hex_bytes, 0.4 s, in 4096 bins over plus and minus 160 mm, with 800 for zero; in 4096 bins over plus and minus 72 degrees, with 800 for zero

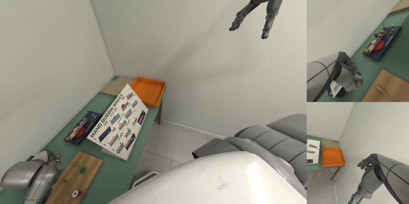R 373 121 478, 0 100 0, -45 0 90, 104, tips 9 -10 133, 25 112 135, 7 113 135, -11 113 131. L -533 645 124, 0 100 0, 77 0 -64, 1, tips 16 -37 134, 17 -61 135, 7 -49 68, -11 -47 60. Base. Camera 736, 0 76 66, 100 0 0

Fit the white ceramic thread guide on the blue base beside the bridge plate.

800800800800800800000800800800800800800800800800800800800BF759677D7FF80B890FFF8008007F4800800800800800800800800800800800800
